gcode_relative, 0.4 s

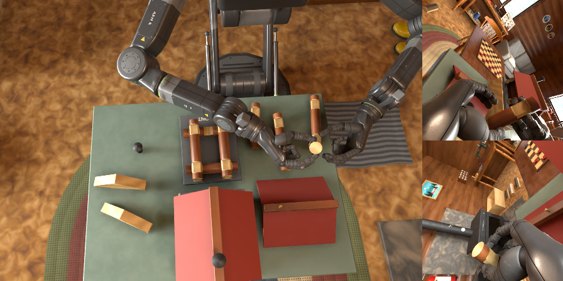R 576 56 1021, 0 100 9, 93 3 -37, 24, tips 14 26 124, 24 65 125, 6 65 125, -10 43 56, -22 42 51. L 556 108 980, 12 -99 -3, -94 -12 32, 42, tips 15 -18 124, 24 -75 125, 7 -76 126, -10 -40 66, -21 -39 59. Base. Camera 854 -219 1850, -36 3 -93, 7 100 0

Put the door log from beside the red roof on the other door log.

T1 G91 G1 X0.1 Y-0.3 Z0.0 A0.0 B0.0 C0.0 S9.2
T2 G91 G1 X2.7 Y-19.4 Z-0.4 A-0.1 B-0.1 C0.1 S42.0
